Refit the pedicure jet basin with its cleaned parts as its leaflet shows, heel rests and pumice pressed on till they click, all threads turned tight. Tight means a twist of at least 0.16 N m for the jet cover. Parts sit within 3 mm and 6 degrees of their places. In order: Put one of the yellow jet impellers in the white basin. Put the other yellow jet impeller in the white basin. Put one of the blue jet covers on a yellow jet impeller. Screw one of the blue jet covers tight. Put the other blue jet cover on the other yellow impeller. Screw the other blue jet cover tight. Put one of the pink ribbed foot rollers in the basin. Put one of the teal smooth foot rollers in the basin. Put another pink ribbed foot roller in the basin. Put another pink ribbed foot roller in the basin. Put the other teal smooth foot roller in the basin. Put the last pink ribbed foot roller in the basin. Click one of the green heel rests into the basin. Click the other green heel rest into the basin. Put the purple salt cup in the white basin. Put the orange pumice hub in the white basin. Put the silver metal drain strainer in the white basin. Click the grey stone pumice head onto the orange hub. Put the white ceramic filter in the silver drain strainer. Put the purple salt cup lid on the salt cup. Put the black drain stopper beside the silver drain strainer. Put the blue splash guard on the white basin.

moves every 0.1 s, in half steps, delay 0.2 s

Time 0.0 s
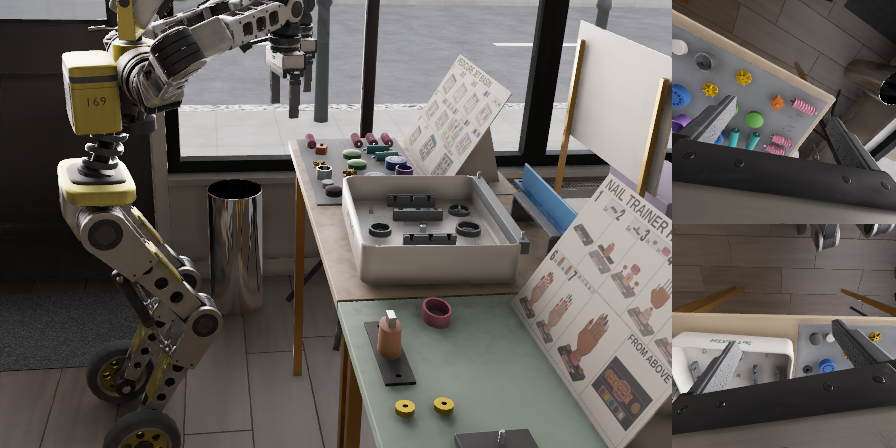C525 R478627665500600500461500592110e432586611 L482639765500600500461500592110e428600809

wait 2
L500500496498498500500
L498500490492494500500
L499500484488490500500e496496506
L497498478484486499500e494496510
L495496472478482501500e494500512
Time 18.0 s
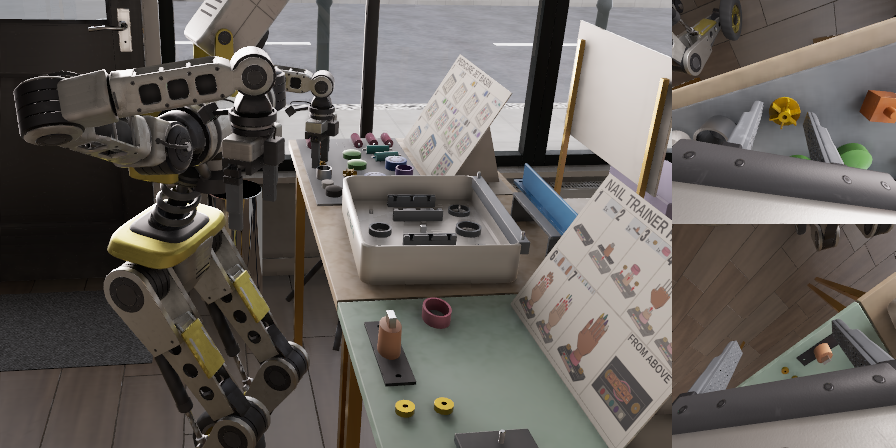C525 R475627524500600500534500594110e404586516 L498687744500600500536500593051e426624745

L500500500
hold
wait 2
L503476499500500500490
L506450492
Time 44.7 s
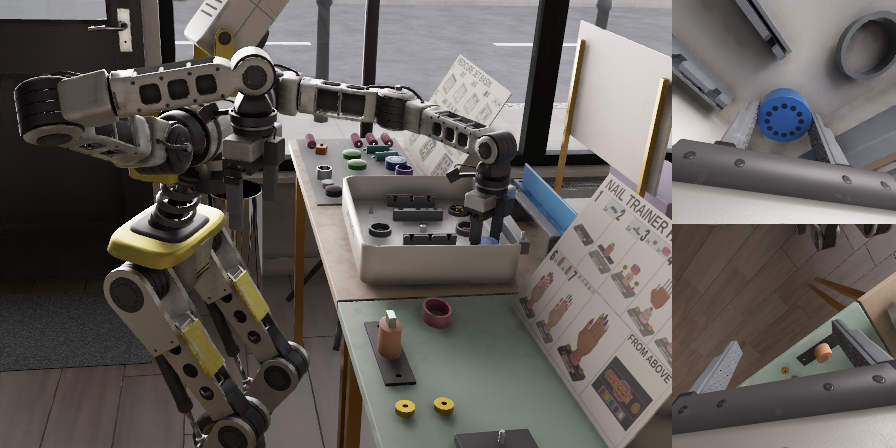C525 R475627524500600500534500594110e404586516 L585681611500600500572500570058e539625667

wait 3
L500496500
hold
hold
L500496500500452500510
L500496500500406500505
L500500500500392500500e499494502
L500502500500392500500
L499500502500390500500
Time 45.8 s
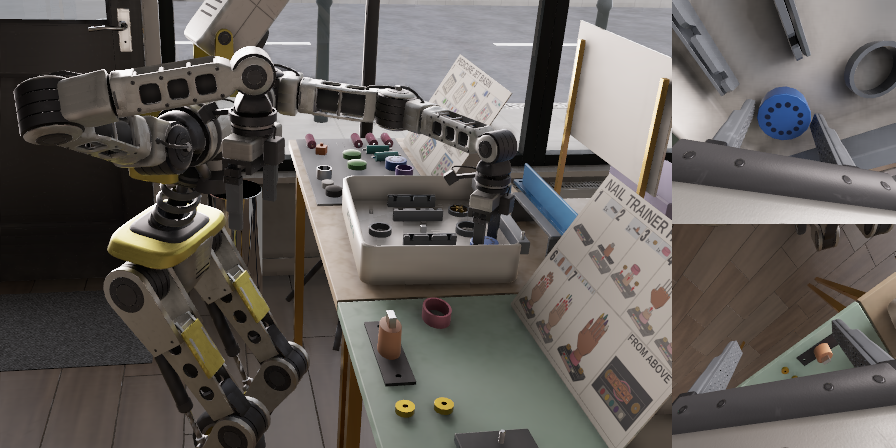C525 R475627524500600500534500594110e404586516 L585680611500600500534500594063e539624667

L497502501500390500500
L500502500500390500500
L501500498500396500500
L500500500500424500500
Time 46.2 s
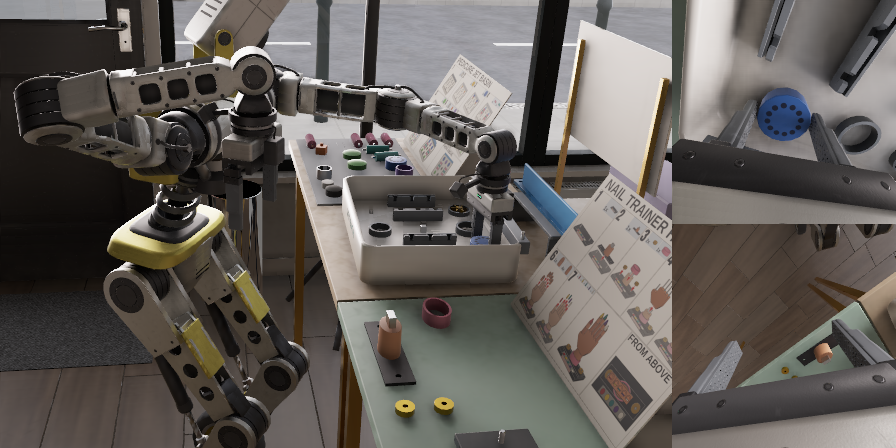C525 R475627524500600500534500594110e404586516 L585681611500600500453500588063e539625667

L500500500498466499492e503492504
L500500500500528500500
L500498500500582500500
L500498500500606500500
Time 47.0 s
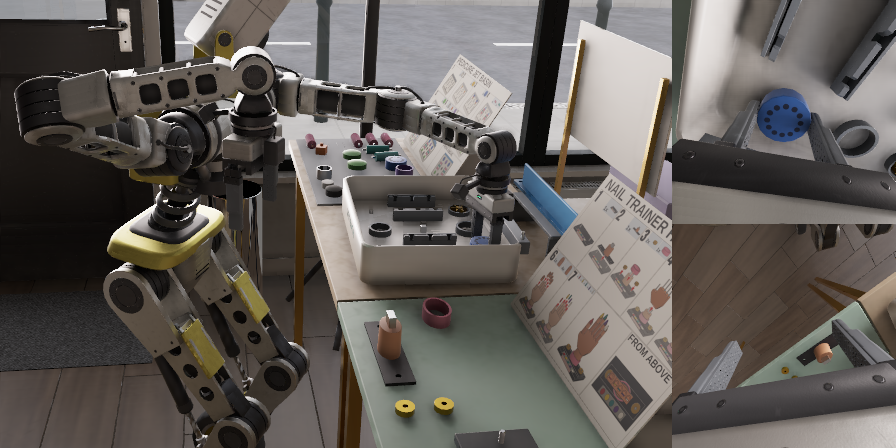C525 R475627524500600500534500594110e404586516 L584681611500600500488500599058e539625668

L501498498500604500500
L501498498500576500500
L501498498500536500510
L500498500500472500505e502494496
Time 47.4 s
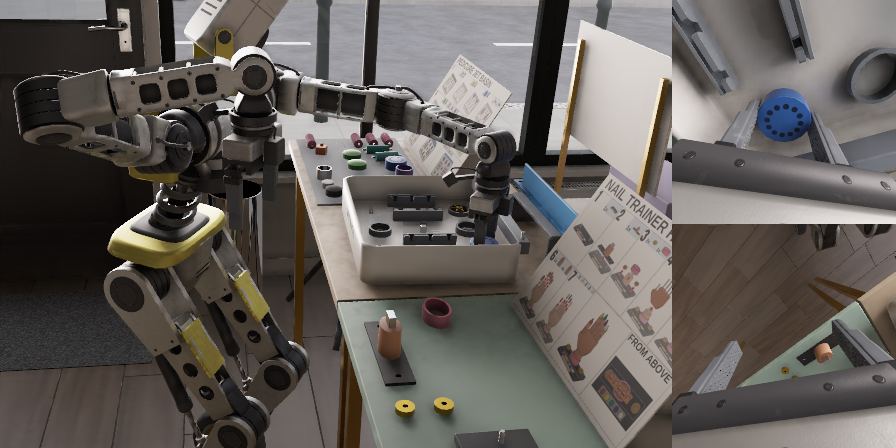C525 R475627524500600500534500594110e404586516 L584681611500600500562500579058e539625667

L500498500500416500500
L500500500500394500500
L500502500500390500500e501502498
L500500500500390500500
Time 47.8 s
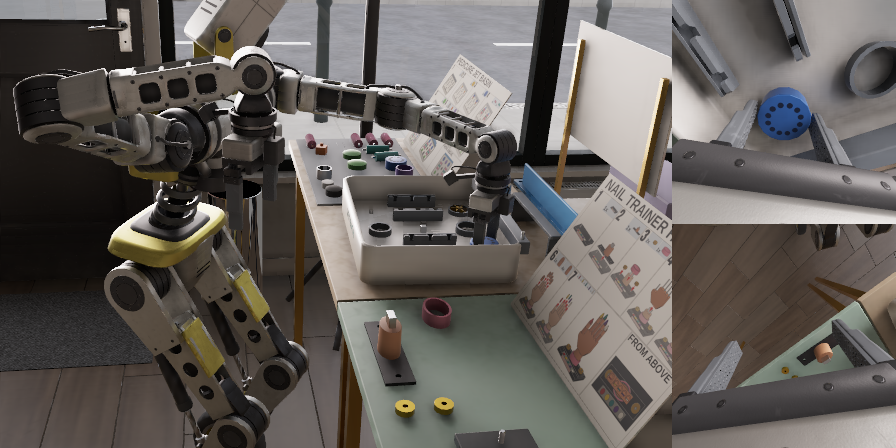C525 R475627524500600500534500594110e404586516 L585681611500600500534500594063e539625667

L500498500500390500500
L500498500500390500500e499494502
L500500500500396500500
L500500500500426500500
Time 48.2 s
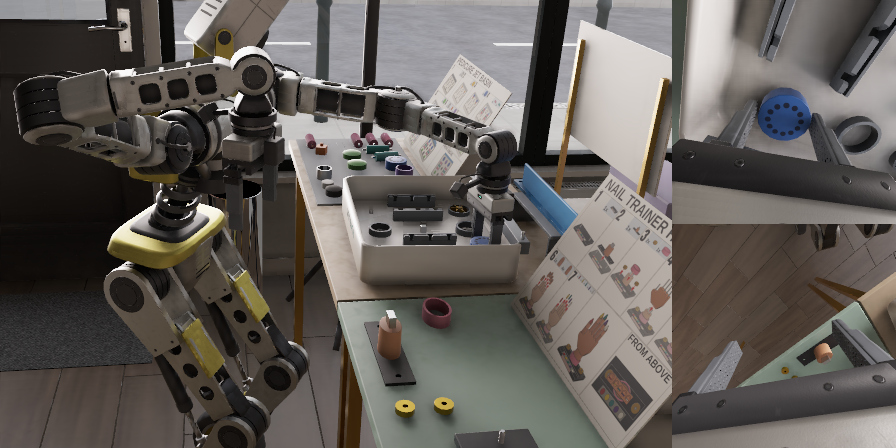C525 R475627524500600500534500594110e404586516 L585681611500600500453500588063e539625667

L500502500500466500492
L500502500500528500500
L500500500498582499500
L500500500498606499500
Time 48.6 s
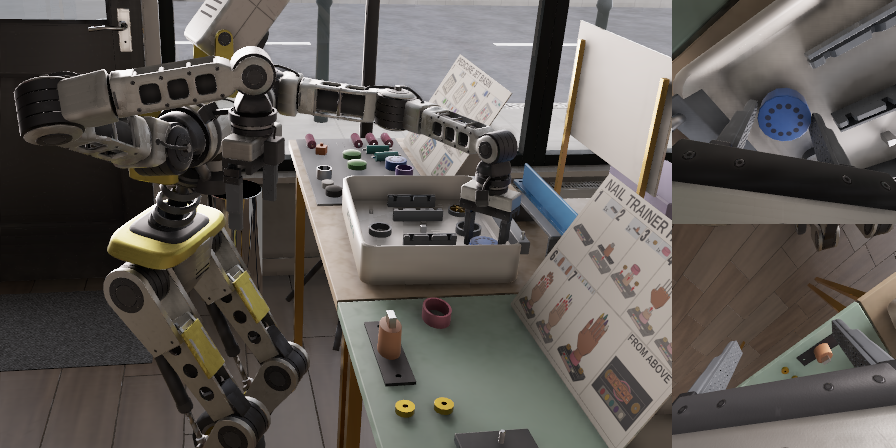C525 R475627524500600500534500594110e404586516 L585681611500600501421500562058e539625667

L500500500500610500497
L500500500500610500500e501496498
L500500500500610500500
L500500500500610500500
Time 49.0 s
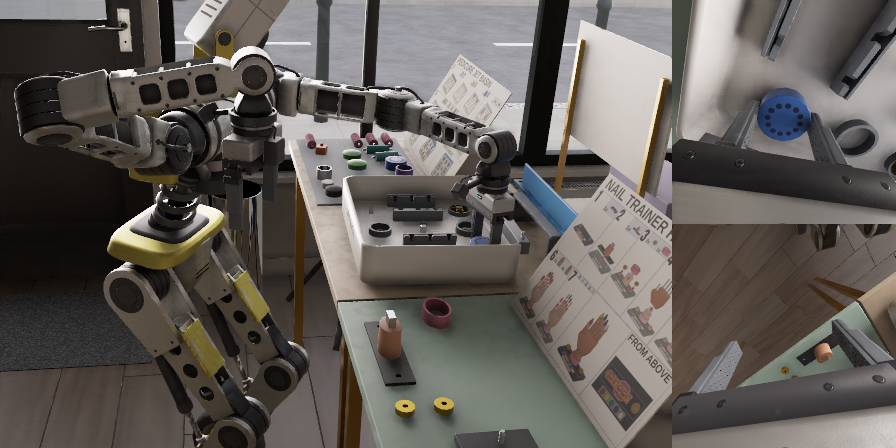C525 R475627524500600500534500594110e404586516 L584681611500600500488500599058e539625667

L500498500500604500500
L500498500500576500497e502494496
L500498500500536500505
L500498500500472500500
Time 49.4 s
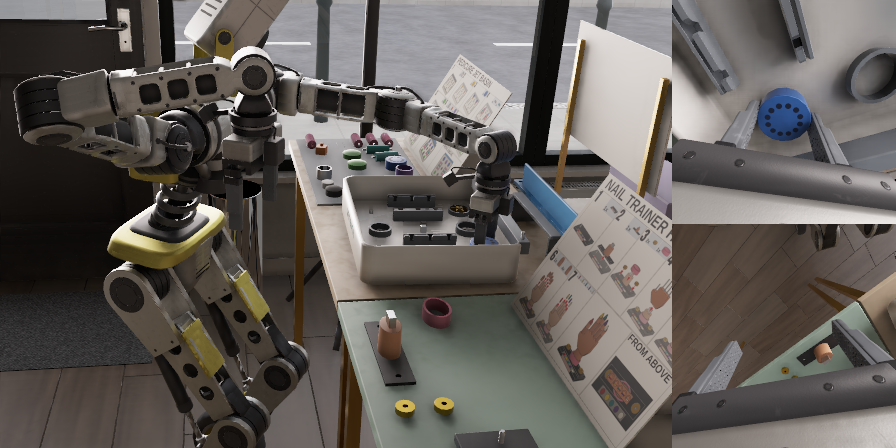C525 R475627524500600500534500594110e404586516 L585681611500600500562500579058e539625667

L500498500500416500500
L500500500500394500500
L500502500500392500500e501498498
L500502500500390500500
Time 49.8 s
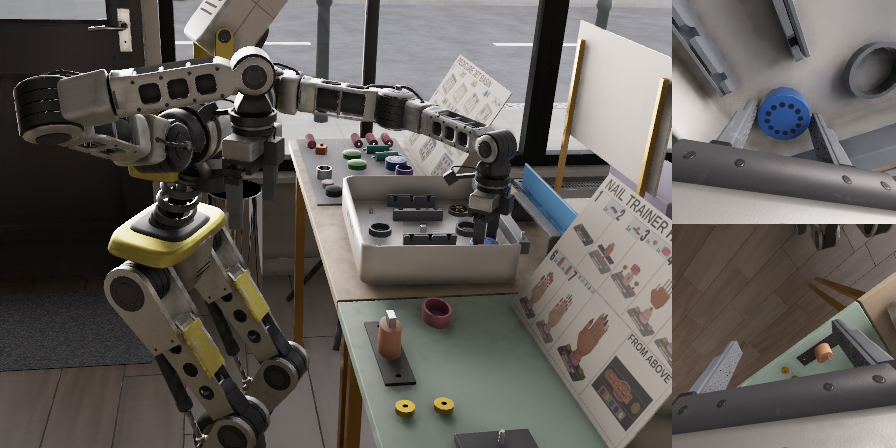C525 R475627524500600500534500594110e404586516 L585681611500600500534500594063e539625667

L500500500500390500500
L500500500500390500500
L500500500500396500500e501498498
L500500500500424500500
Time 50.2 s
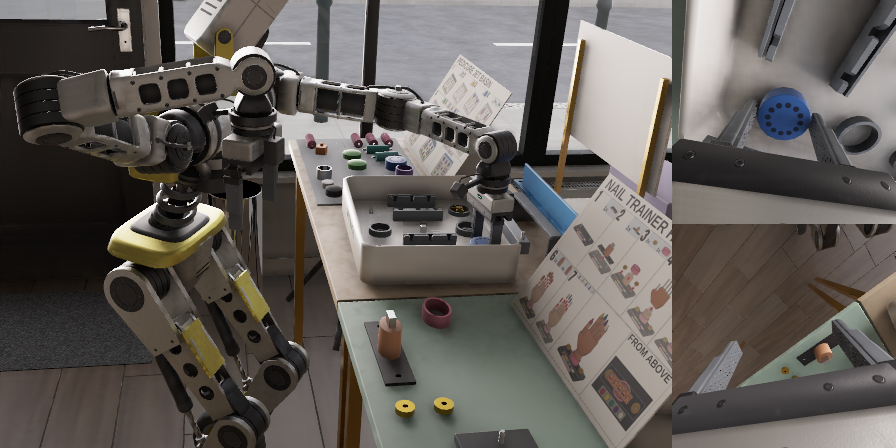C525 R475627524500600500534500594110e404586516 L585681611500600500453500588063e539625667

L500498500498466499492
L500500500500528500500
L500500500500582500500
L500500500500606500500
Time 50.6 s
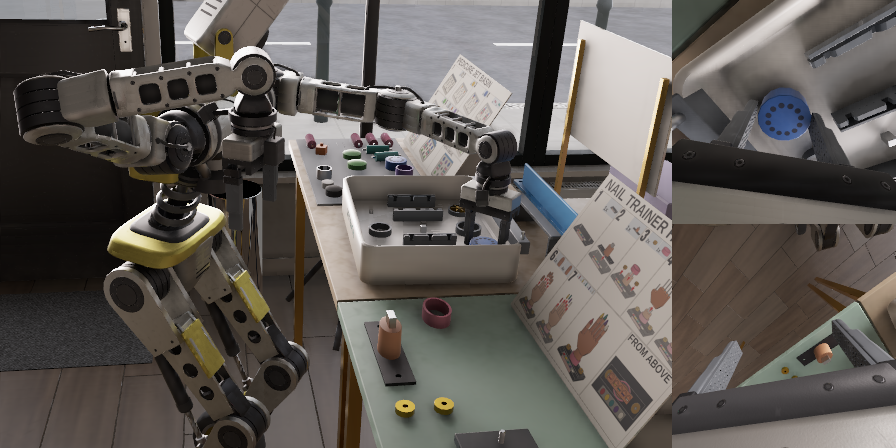C525 R475627524500600500534500594110e404586516 L584681611500600500421500562058e539625667

L500500500500610500496e501496498
L500500500500610500500
L500500500500610500500
L500500500500610500500
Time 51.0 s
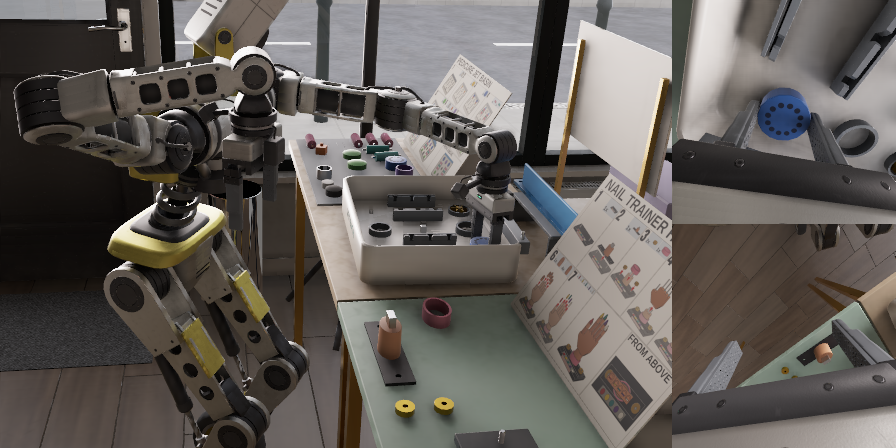C525 R475627524500600500534500594110e404585516 L584681611500600500488500599058e539625667

L500500500500604500500e502492501
L501500498500576500500
L501498498500542500500
L501498498500518500500
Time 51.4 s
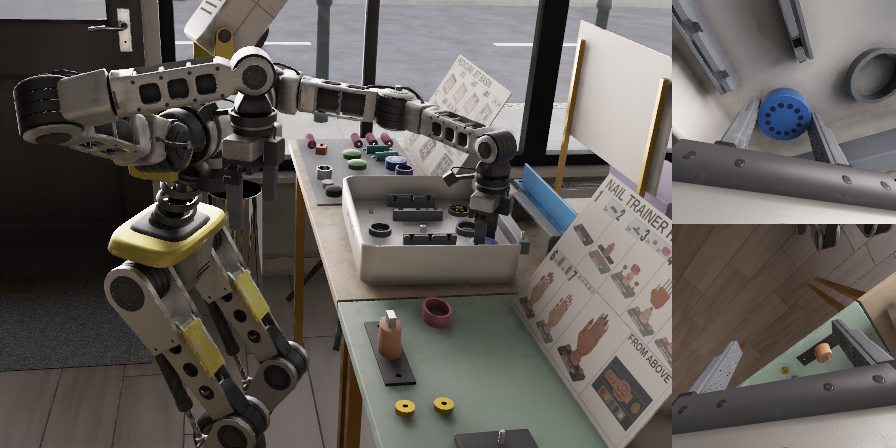C525 R474627525500600500534500594110e404586516 L584681611500600500562500579058e539624667

L500498500500506500500
hold
hold
L501498498500454500510
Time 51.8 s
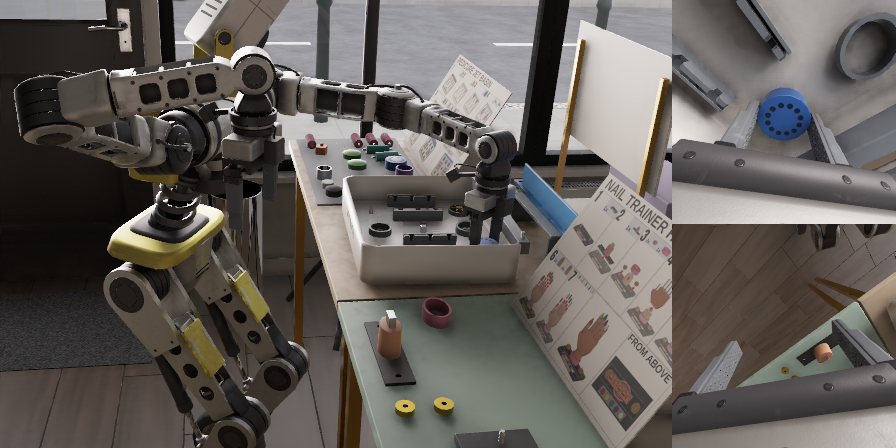C525 R475627524500600500534500594110e404586516 L584681611500600500572500570058e539624667

L501498498500406500505
L500500500500390500500
L499502502500390500500
L499502502500390500500e501496503
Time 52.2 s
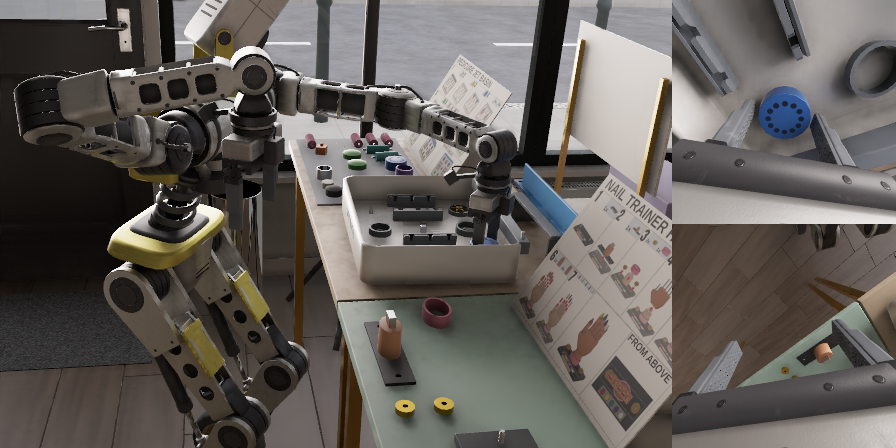C525 R475627524500600500534500594110e404586516 L585680611500600500534500594063e539625667

L500500500500390500500
L502498501500390500500
L500500500500396500500
L500502500500426500500
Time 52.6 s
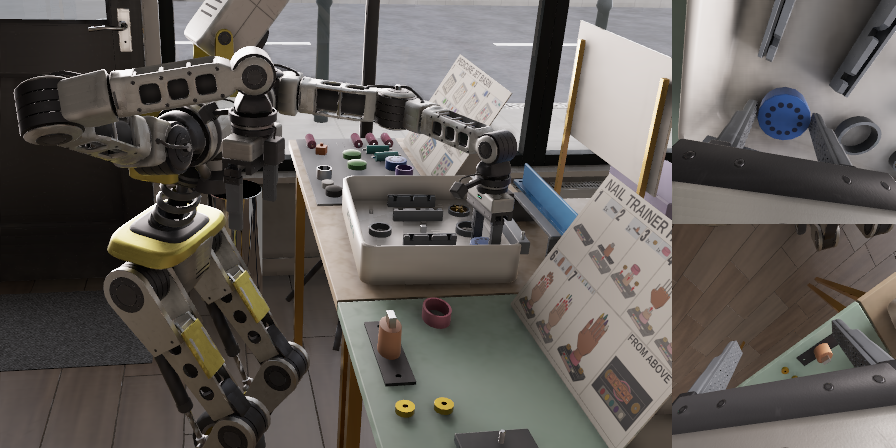C525 R475627524500600500534500594110e404586516 L585681611500600500453500588063e539625667

L500500500500466500492
L500500500500528500500
L501500498498582499500e501494503
L500498500498606499500
